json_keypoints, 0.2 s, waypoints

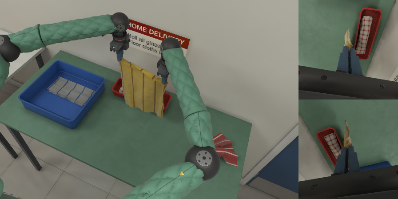R 921 -209 1261, 1 0 -100, -100 0 -1, 4. L 921 50 1285, 1 0 -100, 100 1 1, 3. Camera 115 -472 2140, 58 24 -78, 47 -88 8
{"right": {"points": [920.3, -208.4, 1380.7, 932.8, -208.6, 1260.8, 909.0, -208.6, 1260.7]}, "left": {"points": [920.1, 49.3, 1405.5, 932.0, 49.7, 1285.5, 909.4, 49.5, 1285.4]}}

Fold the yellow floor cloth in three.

{"right": {"points": [920.2, -208.5, 1380.8, 932.7, -209.0, 1260.8, 908.9, -208.9, 1260.7]}, "left": {"points": [920.1, 49.5, 1405.6, 932.4, 50.0, 1285.6, 909.0, 49.9, 1285.5]}}
